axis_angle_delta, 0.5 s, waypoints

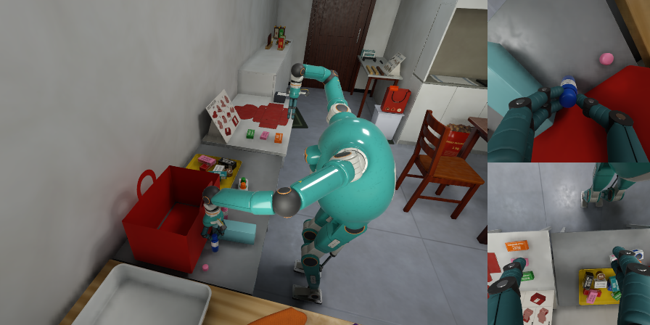R 298 -321 390, 0 0 -100, 0 100 0, 126, tips 0 -75 146, 12 74 147, -12 74 147. L 527 426 95, 0 0 -100, 64 76 0, 15, tips 0 18 144, 12 -15 146, -12 -15 146. Base. Camera 254 1112 986, 18 -80 -57, -97 -24 3

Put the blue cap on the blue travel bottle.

right position: 0.0 0.0 0.0; index: 0.0 0.0 0.0; middle: 0.0 0.0 0.0
left position: 0.0 0.0 -0.1; rotation: -0.09 0.30 -0.95 0.1; gripper: 2.3; thumb: 0.0 0.4 0.0; index: 0.0 -0.4 0.0; middle: 0.0 -0.4 0.0
base: 0.0 0.0 0.0
